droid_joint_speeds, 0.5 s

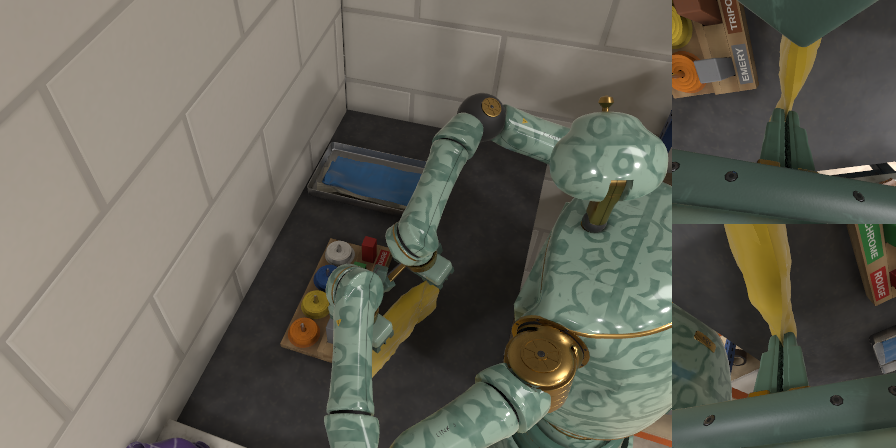R joints 127 -13 -101 88 158 -117 54, 361 72 960, -6 -34 -94, 99 -16 0, 2. L joints 98 69 -71 130 143 -120 3, 398 268 961, -1 -11 -99, -99 17 -1, 2. Torso joints 226. Base. Camera 99 747 1987, 38 -52 -77, -85 -53 -5

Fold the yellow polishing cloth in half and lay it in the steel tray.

[-0.07, 0.43, 0.02, 0.34, -0.20, -0.11, -0.32, 1.00, 0.07, -0.33, -0.08, 0.00, -0.08, 0.21, 0.56, 1.00, 0.000, 0.000, 0.000, 0.000]
